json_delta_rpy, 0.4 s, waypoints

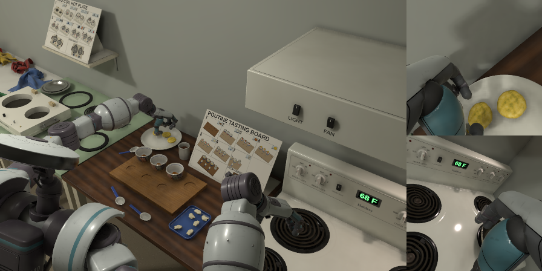R 341 -639 327, -1 0 -100, 63 -78 0, 119, tips 21 -14 152, 30 130 154, 6 130 155. L 1047 139 30, 0 0 -100, -91 41 0, 29, tips 24 -23 134, 24 -92 135, 9 -54 93. Camera -456 -780 1248, 74 34 -58, 41 -91 -1

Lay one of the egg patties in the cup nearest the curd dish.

{"right": {"position": {"x": -0.5, "y": -0.1, "z": 0.3}, "thumb": {"thumb_x": 0.0, "thumb_y": 0.1, "thumb_z": 0.0}}, "left": {"position": {"x": 0.0, "y": 1.2, "z": -19.1}, "rotation": {"roll": 0.0, "pitch": 0.1, "yaw": -0.6}, "thumb": {"thumb_x": 0.2, "thumb_y": -0.1, "thumb_z": -0.3}, "index": {"index_x": -0.3, "index_y": -0.2, "index_z": -0.1}, "middle": {"middle_x": 0.0, "middle_y": 0.0, "middle_z": -0.1}}}
